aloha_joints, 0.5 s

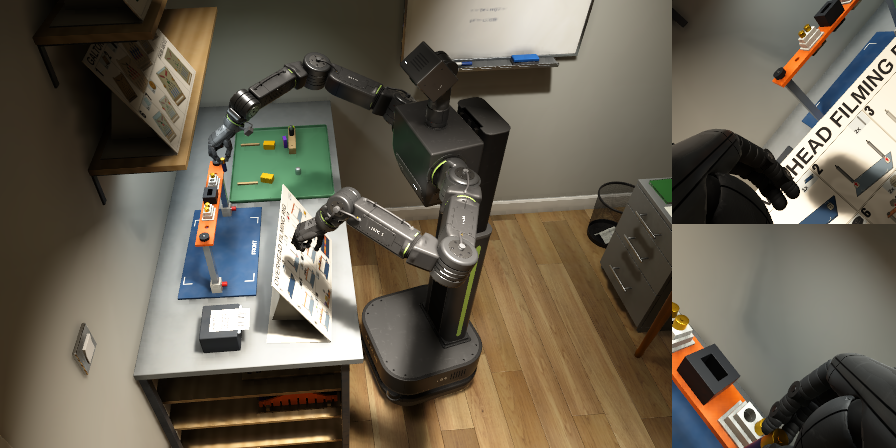R joints 115 38 -111 75 86 -61 43, 668 -228 333, 0 0 -100, 100 -5 0, 5, tips 12 29 104, 20 46 105, 5 48 105, -9 36 47, -18 35 43. L joints 99 64 -82 114 84 -69 27, 511 217 319, 0 1 -100, -90 43 0, 23, tips 12 -21 105, 20 -57 106, 6 -57 106, -8 -34 55, -18 -33 50. Torso joints 760. Base. Camera 745 1220 1386, -21 -69 -69, -95 31 -2
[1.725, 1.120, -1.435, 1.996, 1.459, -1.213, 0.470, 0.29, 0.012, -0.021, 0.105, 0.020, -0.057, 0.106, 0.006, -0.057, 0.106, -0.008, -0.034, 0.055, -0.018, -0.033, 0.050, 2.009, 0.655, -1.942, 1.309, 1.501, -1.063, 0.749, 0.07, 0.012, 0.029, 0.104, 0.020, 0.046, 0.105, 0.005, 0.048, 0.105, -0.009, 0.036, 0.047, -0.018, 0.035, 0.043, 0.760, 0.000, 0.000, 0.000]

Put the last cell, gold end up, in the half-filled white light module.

[1.726, 1.122, -1.434, 1.998, 1.460, -1.213, 0.471, 0.30, 0.012, -0.022, 0.105, 0.020, -0.057, 0.106, 0.006, -0.057, 0.106, -0.008, -0.034, 0.054, -0.018, -0.033, 0.050, 1.906, 0.529, -1.892, 1.051, 1.543, -1.020, 0.584, 0.00, 0.014, 0.041, 0.100, 0.019, 0.040, 0.103, 0.005, 0.041, 0.101, -0.009, 0.036, 0.047, -0.018, 0.035, 0.043, 0.760, 0.000, 0.000, 0.000]
